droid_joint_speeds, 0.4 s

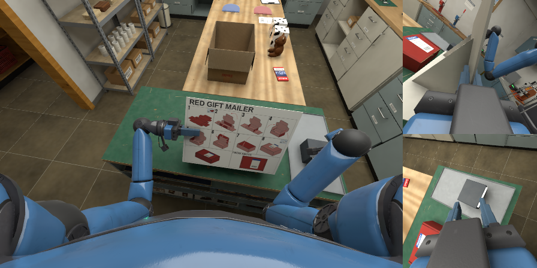R joints 40 6 140 -12 -105 25, 380 -522 240, 37 -56 -74, -91 -37 -17, 45. L joints 4 6 106 93 -99 -39, 439 18 243, -10 -99 -1, -87 9 49, 7. Torso joints 758. Base. Head 0 58. Camera 100 0 769, 53 0 -85, 0 -100 0

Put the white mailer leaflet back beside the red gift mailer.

[0.00, 0.00, 0.00, 0.00, 0.00, 0.00, 0.52, -0.11, -0.07, -0.34, -0.09, 0.09, -0.43, 1.00, 0.000, 0.000, 0.000, 0.000, 0.00, 0.00]
